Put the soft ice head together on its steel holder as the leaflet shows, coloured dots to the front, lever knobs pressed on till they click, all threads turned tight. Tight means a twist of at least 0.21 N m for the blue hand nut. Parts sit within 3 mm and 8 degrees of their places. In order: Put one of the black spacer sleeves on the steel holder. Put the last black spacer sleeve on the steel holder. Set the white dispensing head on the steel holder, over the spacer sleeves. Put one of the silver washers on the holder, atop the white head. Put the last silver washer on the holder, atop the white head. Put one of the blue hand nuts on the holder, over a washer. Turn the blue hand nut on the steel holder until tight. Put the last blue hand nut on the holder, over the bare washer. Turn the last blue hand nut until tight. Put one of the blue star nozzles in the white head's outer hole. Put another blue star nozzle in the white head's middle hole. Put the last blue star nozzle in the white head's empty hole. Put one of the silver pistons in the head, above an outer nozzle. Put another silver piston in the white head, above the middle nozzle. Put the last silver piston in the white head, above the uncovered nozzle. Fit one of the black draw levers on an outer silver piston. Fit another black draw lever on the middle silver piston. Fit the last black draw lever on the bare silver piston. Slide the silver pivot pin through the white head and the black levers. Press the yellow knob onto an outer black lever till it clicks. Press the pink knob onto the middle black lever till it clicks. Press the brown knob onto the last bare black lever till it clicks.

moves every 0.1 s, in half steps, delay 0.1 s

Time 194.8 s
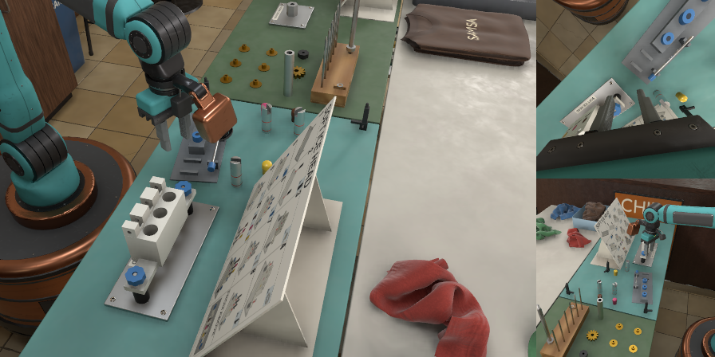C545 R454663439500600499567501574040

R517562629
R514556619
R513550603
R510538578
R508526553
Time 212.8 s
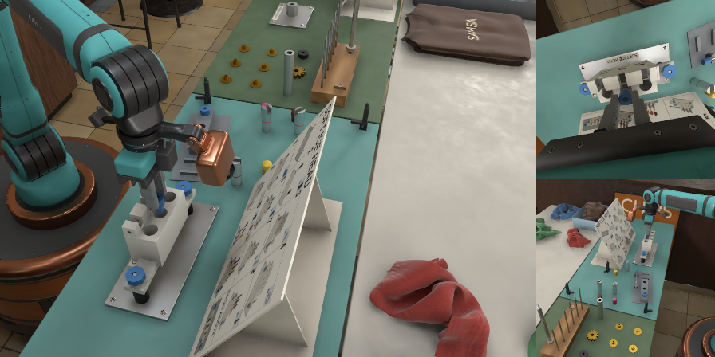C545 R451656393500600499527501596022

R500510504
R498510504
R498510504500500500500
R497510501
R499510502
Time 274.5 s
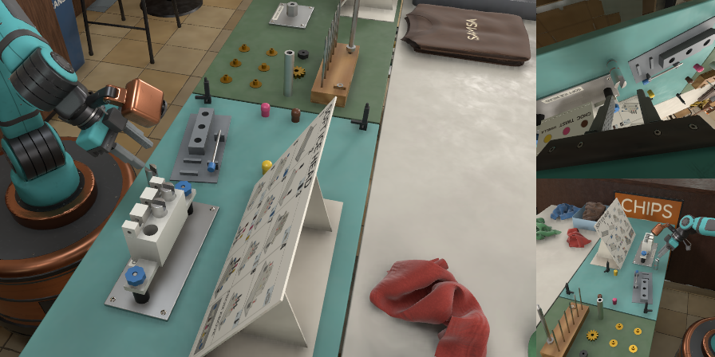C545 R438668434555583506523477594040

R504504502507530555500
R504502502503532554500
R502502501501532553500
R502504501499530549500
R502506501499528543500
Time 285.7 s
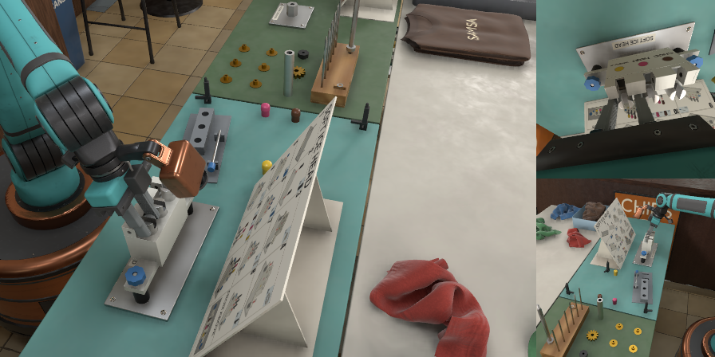C545 R449662384530595494523499597029

R528434531496484509500
R553446555495472517500
R573462574492460523500
R586474589491454527500
R591476593488450528500
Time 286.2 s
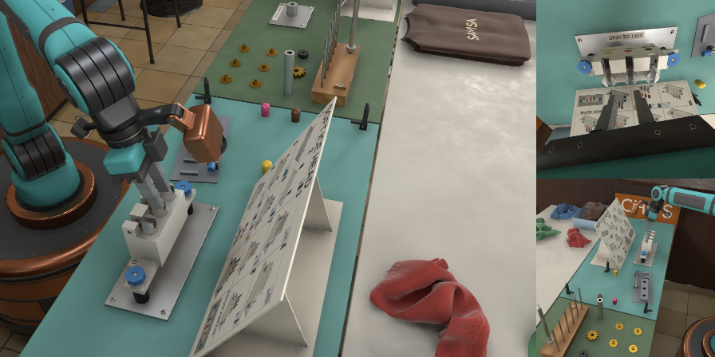C545 R457651391523597495509503600029

R592476596488448528500
R592478596488448528500
R595478595488448528500
R595480593488448528500
R593488592487448529500
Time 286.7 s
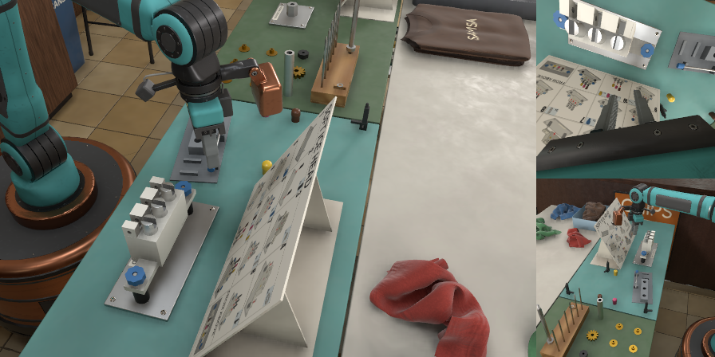C545 R477647410504600491471510595029

R593498592487450529500
R593508592487450529500
R594514590487450529500
R588520585487452531500
R580526578487458529500
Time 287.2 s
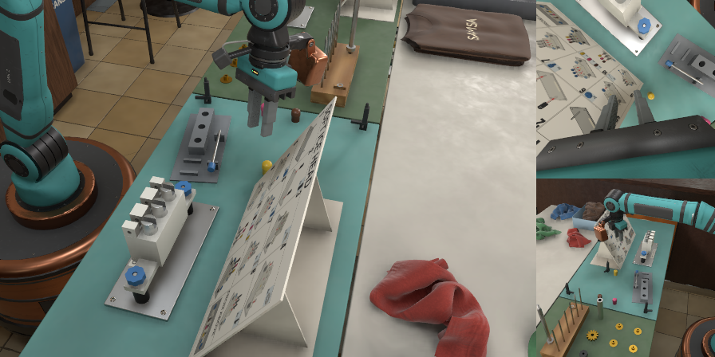C545 R497647429488597480436507576029

R562548559491468522500
R542572540494478515500
R520590519
R505594509
R499576502
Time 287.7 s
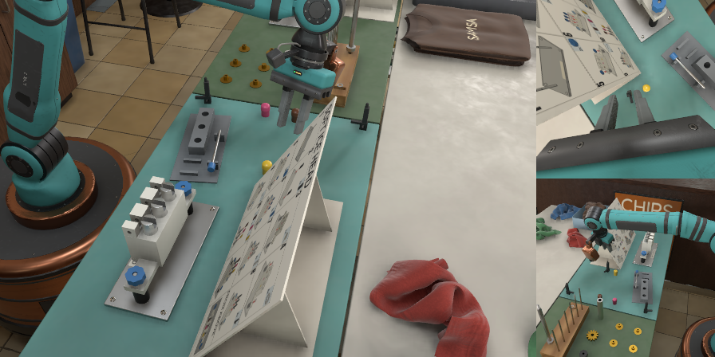C545 R510659441478593470419500559029

R497554501500500500500
R497528501
hold
R498502499
hold
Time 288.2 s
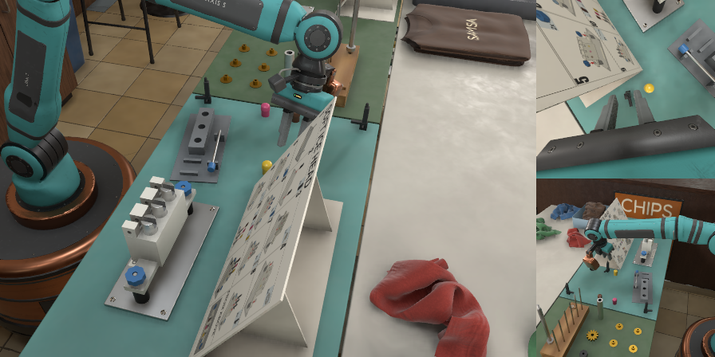C545 R510670441478593469419500559029

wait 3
R498498499
hold
hold
R497518501500498500500
R497536501
R497556501
R500560500
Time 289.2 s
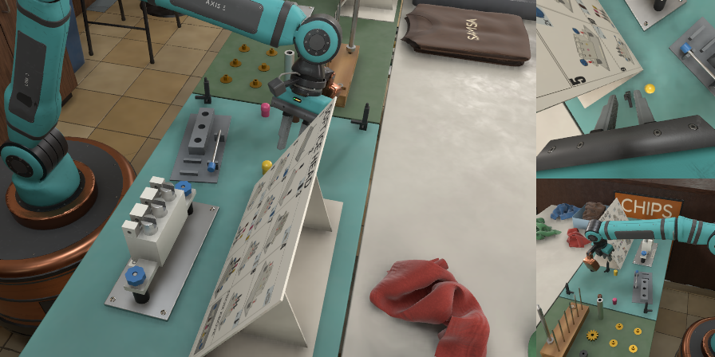C545 R510673441478593469419500558029

R500552500
R500536500
R497518501
hold
hold
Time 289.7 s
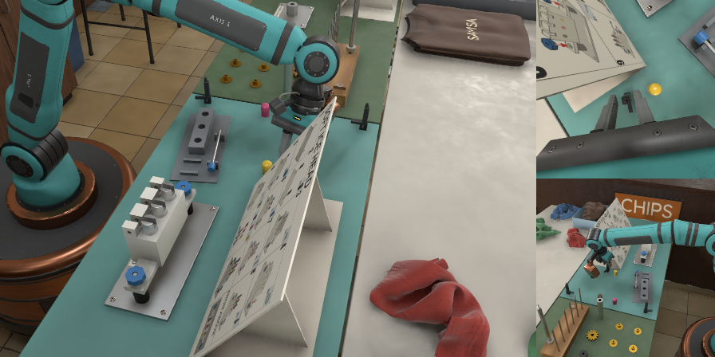C545 R510683441478593469419500558029

hold
R497496501
R496496500500500500471
hold
hold
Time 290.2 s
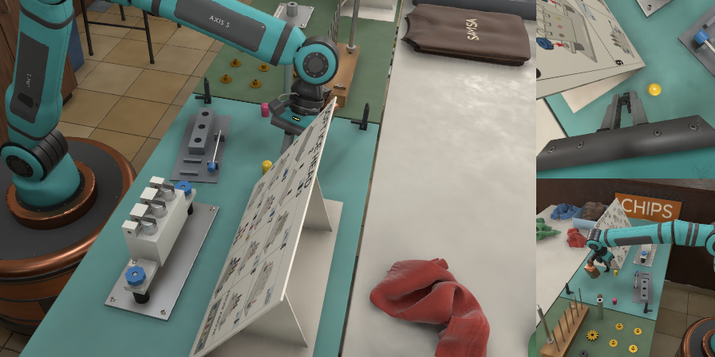C545 R510683441478593469419500558011

R497498501
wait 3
R499478502
R499452502
R498414499
R496388498
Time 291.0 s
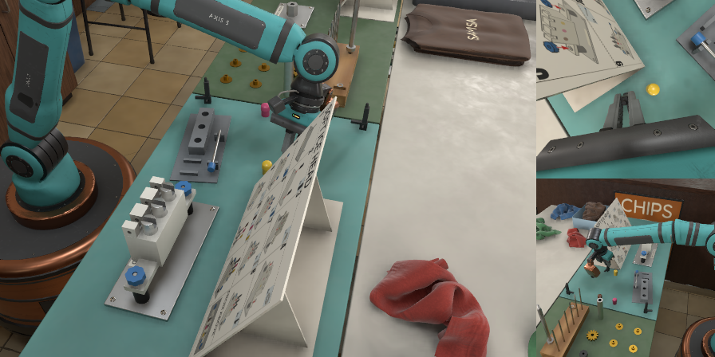C545 R510681441478593469419500558011

R494370498501502498500
R487370495502506496500
R470388483505516489500
R448412469509528484500
R422440454513544479500
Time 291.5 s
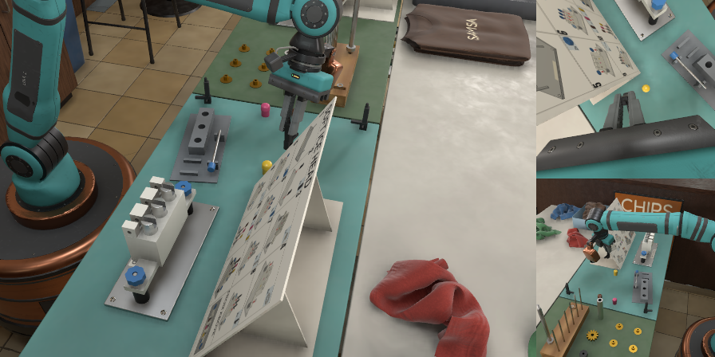C545 R508656440480594471421501561011

R403460441516554478500
R391470434517562481500
R386474432516564487500
R385476434513566495500
R383478433512568503500
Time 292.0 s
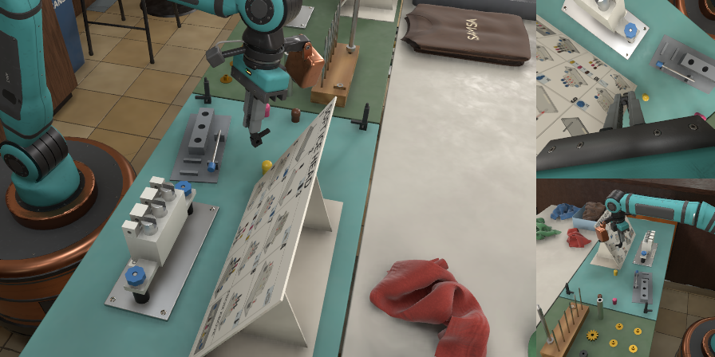C545 R489647429485598488450503586011

R381480432509568510500
R381480432506568516500
R379482431501566522500
R382486435499562528500
R398496444496552531500
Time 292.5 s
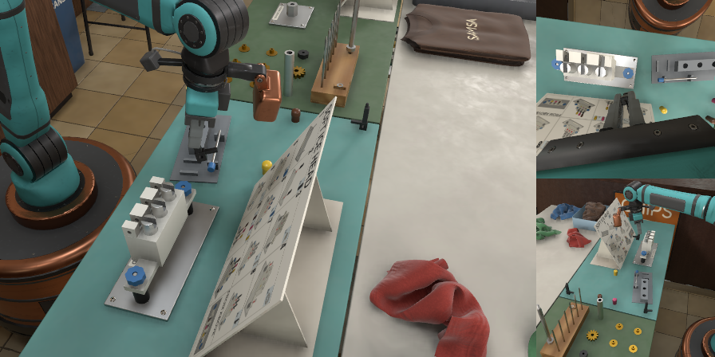C545 R464643414478597504498495600011

R419510455495540528500
R449522472496526520500
R471526486497514512500
R486518496
hold
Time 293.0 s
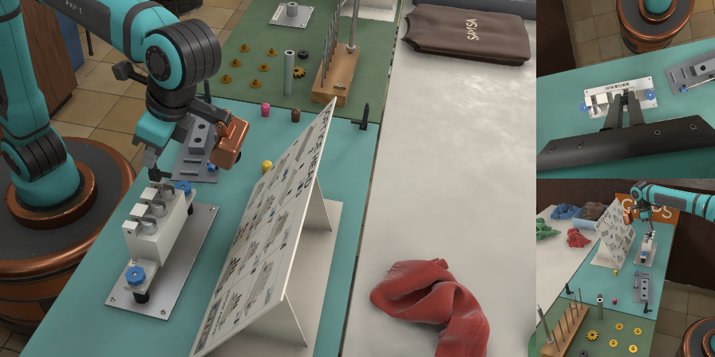C545 R448646405464593511527499596011

hold
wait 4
R500498504
hold
hold
hold
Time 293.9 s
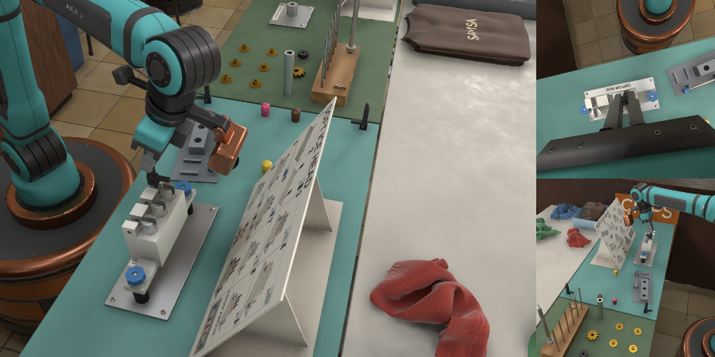C545 R448647405463592510527500596011

hold
R497498501507500494500
R496500498513500486500
R495502496519502482500
R496504498515502485500
R498506499
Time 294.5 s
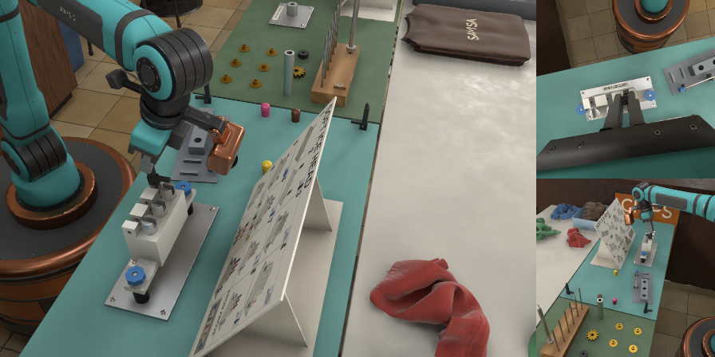C545 R447647405469594516527493596011

hold
R498502499
R497500497
R496500494
R496502498496500498500
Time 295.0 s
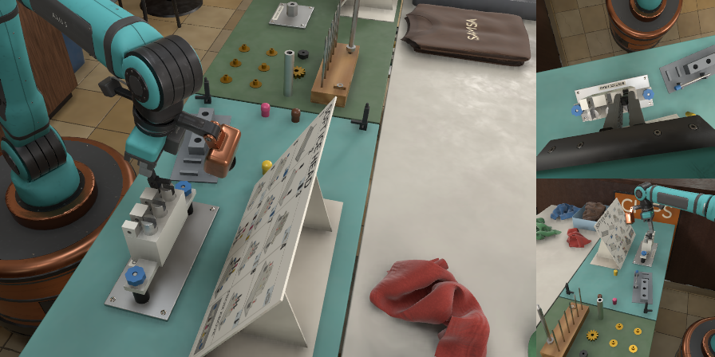C545 R447648404472594520527488596011

R497502503490500498500
R497504507483500499500
R499504508483500499500
R498506510483500499500
R500506511486500498500
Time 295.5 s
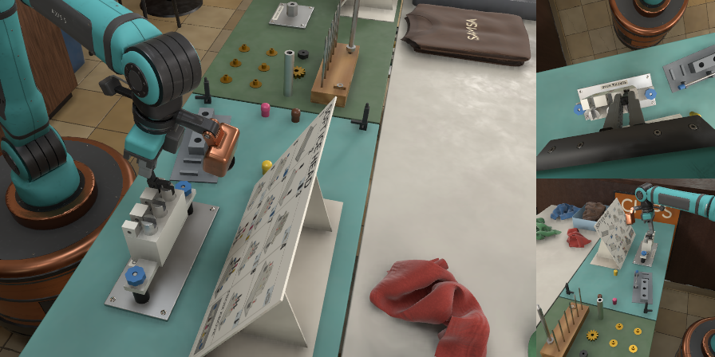C545 R447649404473595514527494596011

R498508510489500495500
R498508506493500495500
R498508504
R498508504499500497500
R497504503
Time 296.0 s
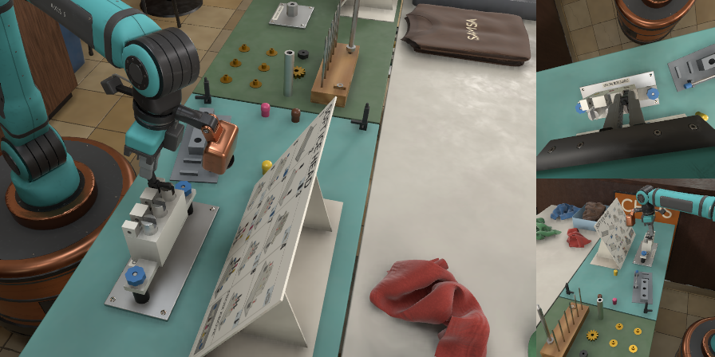C545 R447652405475597507527500596011

R494500504
R491498505
R489498506
R494500504503500503500
R498502504502500510500
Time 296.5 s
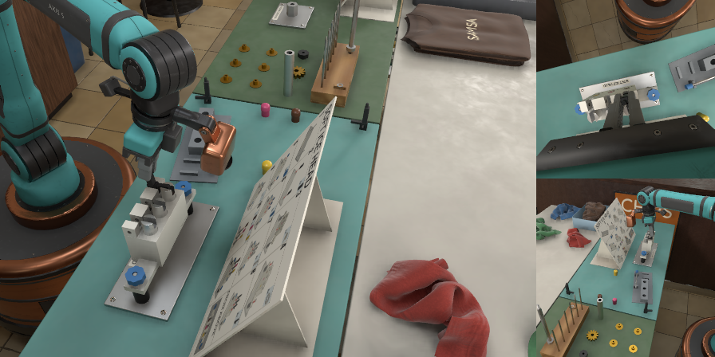C545 R446653406476597507527500596011

R504504502504500515500
R506504502504500517500
R506504501504500515500
R506502501504500515500
R506502501503500512500
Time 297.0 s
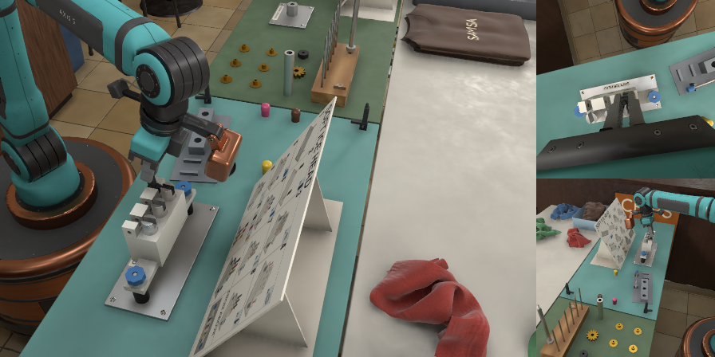C545 R447654405468594509527500596011

hold
hold
hold
R499498502500500500500
hold
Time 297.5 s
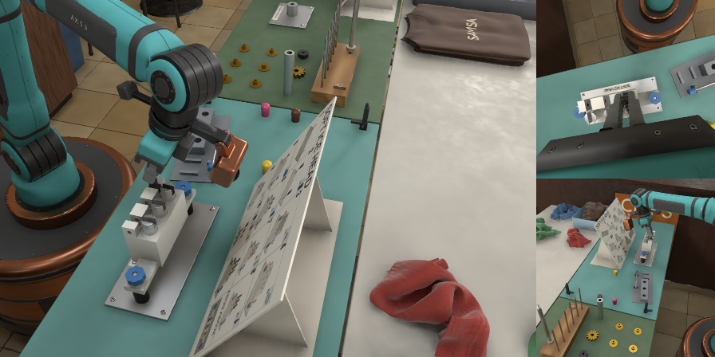C545 R447654405462592510527500596011

hold
hold
R499496502500500500500
hold
hold
hold
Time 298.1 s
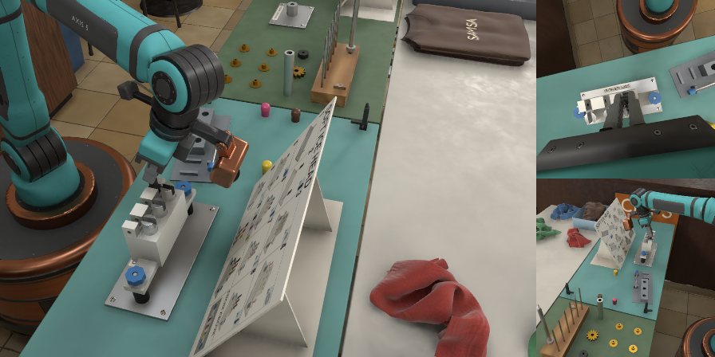C545 R448654405462592511527500596011

hold
R498498504498500499515
hold
hold
hold
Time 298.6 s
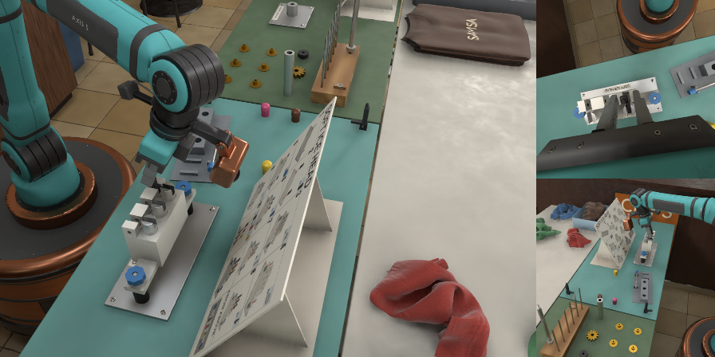C545 R448654405462592510527501596026

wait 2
R499478502501500498500
R500458504
R502432512500500496500
R502420525499500493500
R505434554498498488500
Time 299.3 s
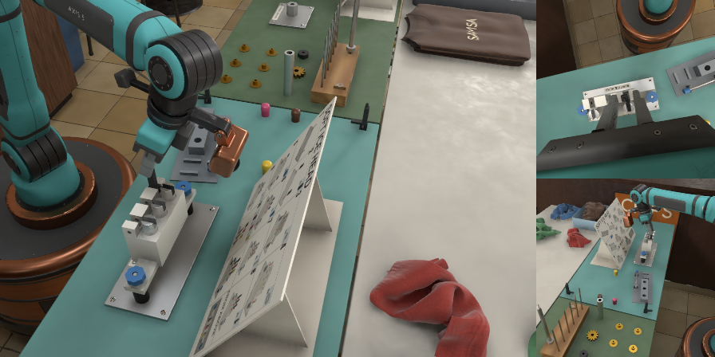C545 R448647406463592510527500596026

R509462582498496484504
R512494609497494481500
R515516624496492479500
R514530630496492479500
R514536630496492479500
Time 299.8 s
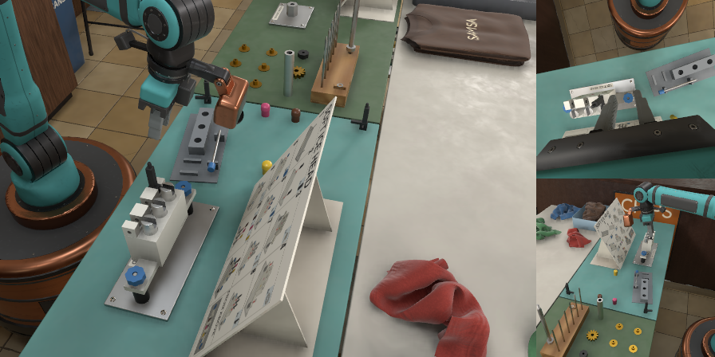C545 R450642425474596507523499597030

R515538633498492480500
R515538633498492480500
R515538633499492482500
R513538632498492484500
R513538632499492487500
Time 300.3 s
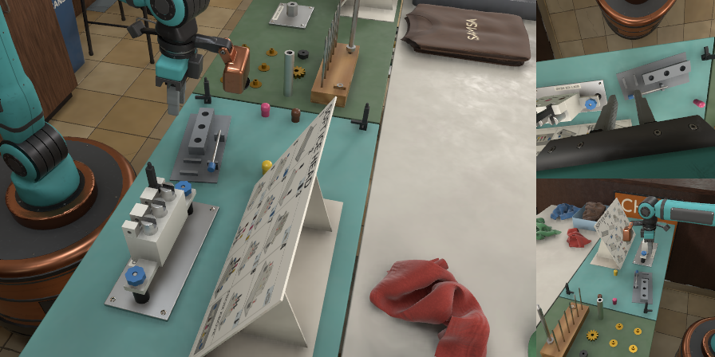C545 R454651452487599503517499599030

R513538632499492487500
R512538631499492487500
R512538631498492488500
R512538631500492489500
R512538631501492492500
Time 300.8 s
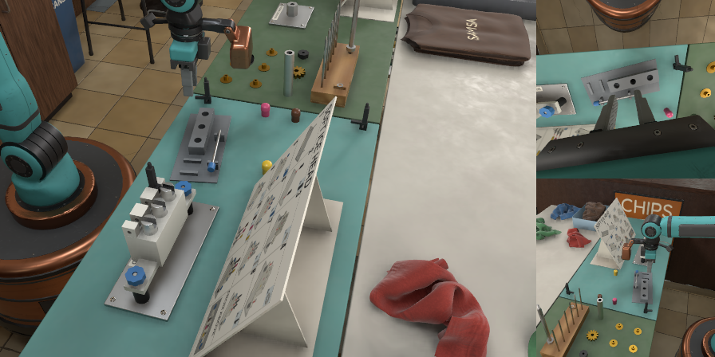C545 R457659480495600500511500599030

R512538631501492494500
R512538631500492496500
R510538619500494496500
R508534603502494496500
R504526578
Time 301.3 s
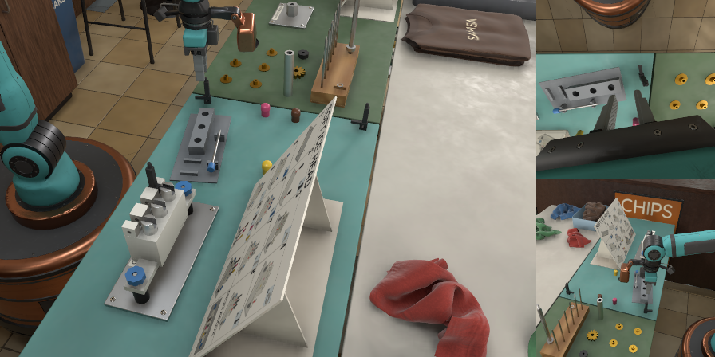C545 R460667507499600499505501600030

R501518553503496499500
R501510529
hold
hold
hold
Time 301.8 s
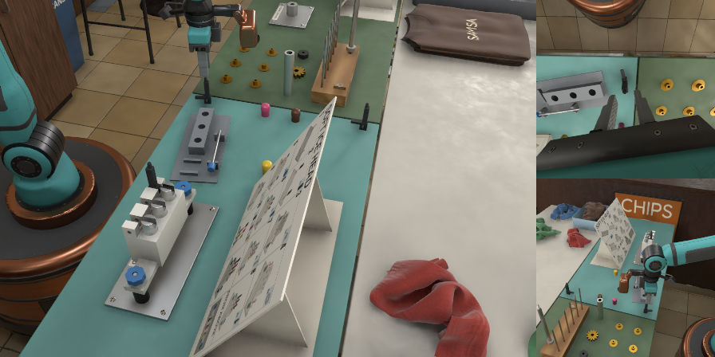C545 R461671516500600500503500600030

hold
hold
hold
R497498497
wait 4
R497516497
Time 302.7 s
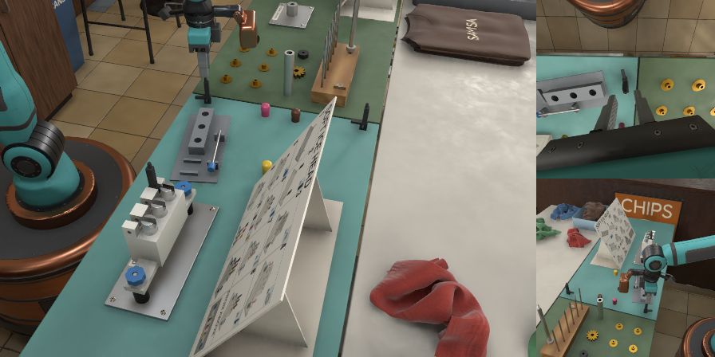C545 R461671515500600500503500600030

R498534495
R498554495
R499558497
R498550499
R498534499
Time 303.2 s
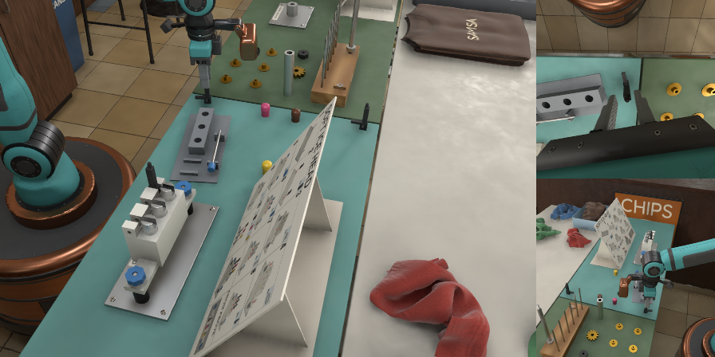C545 R461680514500600500503500600030

hold
R498506499
R498500499
hold
hold
R498498504
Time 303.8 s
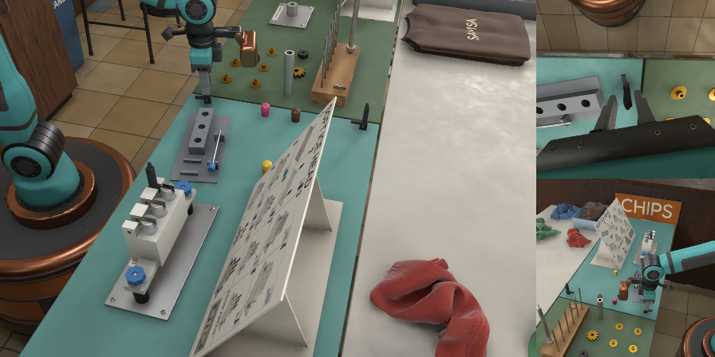C545 R461683514500600500503500600030

R498498506500500500470
R498498506
hold
hold
hold
hold
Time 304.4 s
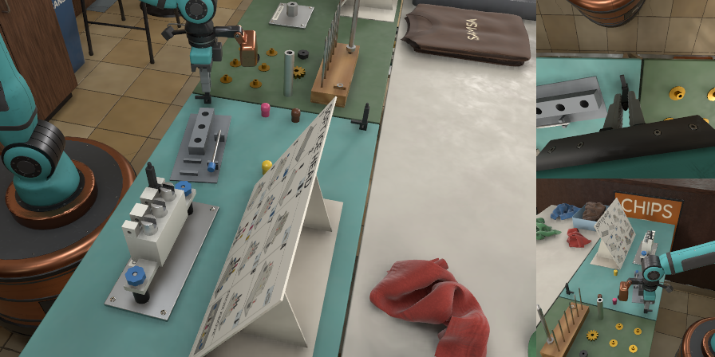C545 R461683515500600500503500600011

R498474499
R499450497500502500500
R497424486500512500500
R494412469500526500500
R491420440500550500500
R487434412500570500500
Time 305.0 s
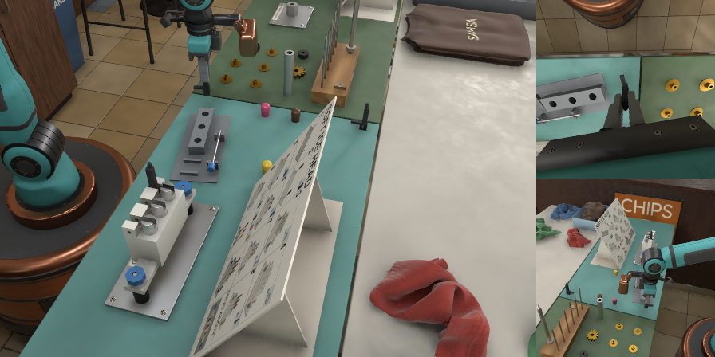C545 R461673513500600500509500600011

R485448393500584500500
R483452386497590501500
R484452384497594501500
R485452383497594501500
R486452381497594501500
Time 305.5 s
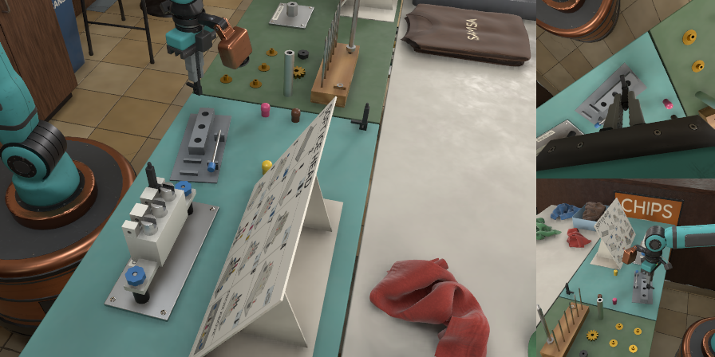C545 R458661493500600501563499578011

R483454382497594501500
R483452382497594501500
R483452382497596501500
R483452382498596499500
R485454383500596500500
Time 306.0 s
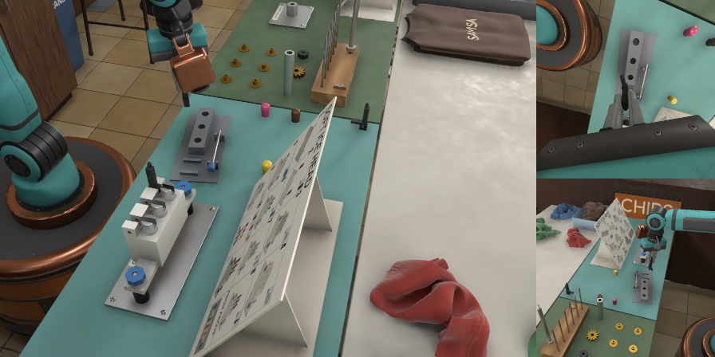C545 R455651468500600501598500519011

R485454383500594500500
R485454383499594502500
R485454383499594502500
R486454381497594501500
R483452382498594499500
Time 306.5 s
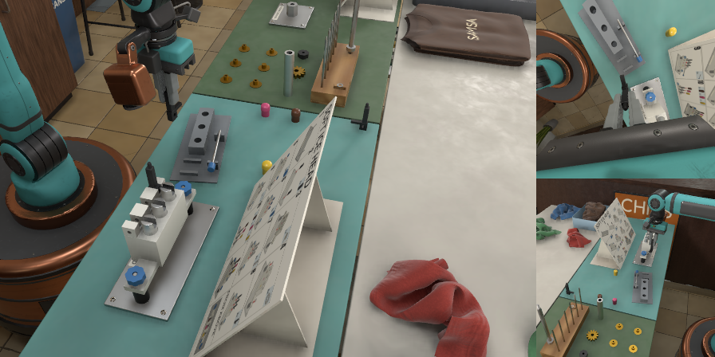C545 R452642443501600501588500452011

R483452382500596500500
R485454383500596500500
R485458383500596500500
R485466383500594500500
R485480387500592500500
